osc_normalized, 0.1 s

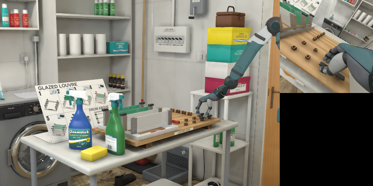R 295 -445 81, 31 -3 -95, 7 -100 5, 24, tips 15 27 124, 21 66 125, 4 67 125. Base. Camera 1840 668 520, -68 -71 -17, -72 69 1

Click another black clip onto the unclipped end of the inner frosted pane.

[0.001, 0.000, -0.005, 0.000, 0.000, 0.000, 0.48, 0.000, 0.000, 0.000, 0.000, 0.000, 0.000, 0.000, 0.000, 0.000, 0.000, 0.000, 0.000]
